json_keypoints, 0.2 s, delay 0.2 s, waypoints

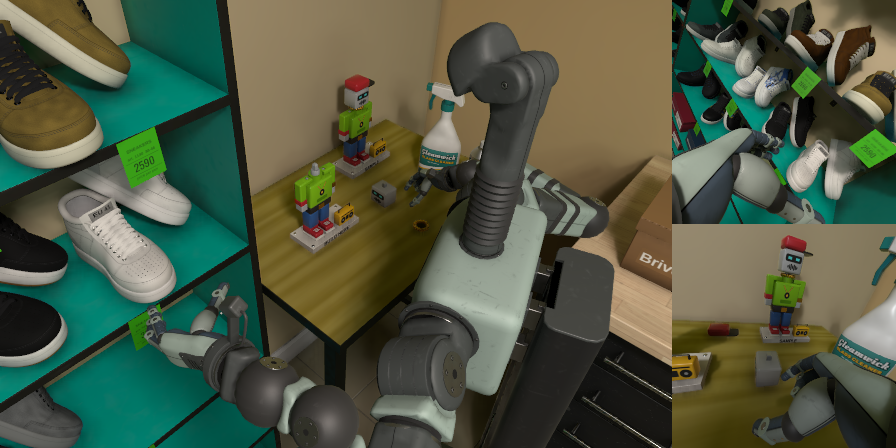R 295 -481 82, 51 31 -80, 51 -86 0, 38, tips 13 5 104, 13 74 105, 5 37 62, -8 34 55. L 375 303 437, 55 -82 -12, -77 -56 30, 81, tips 13 10 103, 18 -89 104, 3 -89 105, -11 -90 102. Base. Camera 8 647 986, 31 -68 -66, -91 -42 1
{"right": {"points": [233.2, -518.0, 177.7, 280.1, -456.4, 81.5, 309.6, -506.0, 81.5], "thumb": [12.7, 5.1, 104.5], "index": [13.1, 74.0, 105.3], "middle": [5.0, 36.8, 62.1], "ring": [-8.1, 33.7, 55.1]}, "left": {"points": [308.1, 402.3, 450.8, 335.7, 275.1, 451.9, 413.4, 331.6, 421.9], "thumb": [12.6, 10.3, 103.3], "index": [17.7, -89.0, 104.3], "middle": [3.4, -89.5, 105.3], "ring": [-10.6, -90.1, 102.1]}, "base": [0.0, 0.0, 0.000]}

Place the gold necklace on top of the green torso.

{"right": {"points": [177.0, -503.5, 129.0, 233.4, -444.2, 36.5, 258.6, -497.0, 36.5], "thumb": [12.8, 4.6, 104.5], "index": [13.0, 73.4, 105.4], "middle": [4.8, 36.1, 62.5], "ring": [-8.2, 33.8, 54.7]}, "left": {"points": [307.8, 402.3, 450.7, 335.5, 275.1, 451.7, 413.2, 331.6, 421.8]}, "base": [-0.2, 0.2, 0.000]}
